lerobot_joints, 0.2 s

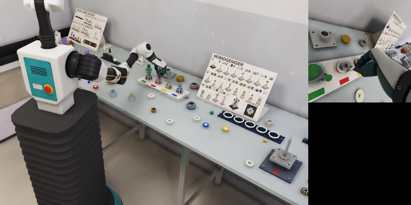R joints 53 -1 46 -35 -82 66, 655 -311 107, 1 -1 -100, 42 -91 1, 0, tips 15 40 125, 23 50 125, 7 47 125, -9 40 61, -21 40 55. Torso joints 391. Base. Camera -993 -837 1017, 79 27 -55, 34 -94 2
{"j1.pos": 53.3, "j2.pos": -1.3, "j3.pos": 45.6, "j4.pos": -34.8, "j5.pos": -81.8, "j6.pos": 66.0, "grip.pos": 0, "thumb_x.pos": 15.4, "thumb_y.pos": 40.3, "thumb_z.pos": 124.9, "index_x.pos": 22.9, "index_y.pos": 50.3, "index_z.pos": 125.1, "middle_x.pos": 6.5, "middle_y.pos": 47.2, "middle_z.pos": 125.0, "ring_x.pos": -9.5, "ring_y.pos": 40.3, "ring_z.pos": 60.6, "little_x.pos": -21.4, "little_y.pos": 40.0, "little_z.pos": 54.8, "t1.pos": 390.7, "forward.pos": 0.0, "left.pos": 0.0, "turn_left.pos": 0.0}

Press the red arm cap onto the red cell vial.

{"j1.pos": 53.0, "j2.pos": -1.2, "j3.pos": 44.6, "j4.pos": -34.6, "j5.pos": -81.1, "j6.pos": 66.5, "grip.pos": 0, "thumb_x.pos": 16.2, "thumb_y.pos": 48.8, "thumb_z.pos": 122.4, "index_x.pos": 22.6, "index_y.pos": 48.7, "index_z.pos": 124.5, "middle_x.pos": 6.1, "middle_y.pos": 43.8, "middle_z.pos": 124.0, "ring_x.pos": -10.5, "ring_y.pos": 41.3, "ring_z.pos": 59.5, "little_x.pos": -21.4, "little_y.pos": 40.7, "little_z.pos": 53.1, "t1.pos": 390.3, "forward.pos": 0.0, "left.pos": 0.2, "turn_left.pos": 0.0}
